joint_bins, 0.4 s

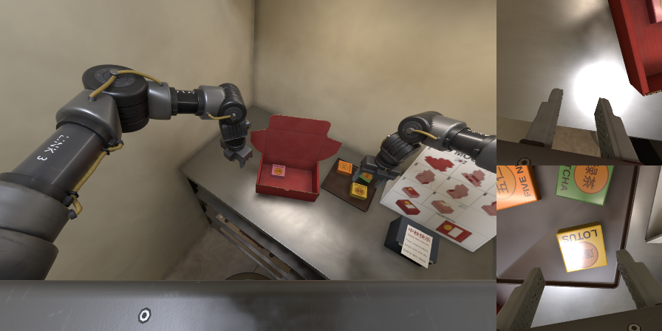R joints 72 53 -94 78 -69 -7 135, 513 -466 940, 0 0 -100, -36 -93 -1, 74. L joints 87 3 -109 78 -68 -7 123, 564 38 1001, 13 -2 -99, -67 -74 -7, 34. Torso joints 907. Base. Head 0 54. Camera 123 -1 1593, 58 0 -81, 0 -100 0

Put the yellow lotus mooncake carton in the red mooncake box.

126 127 127 124 130 129 125 172 128 128 128 128 128 128 128 79 128 128 128 128 128 128
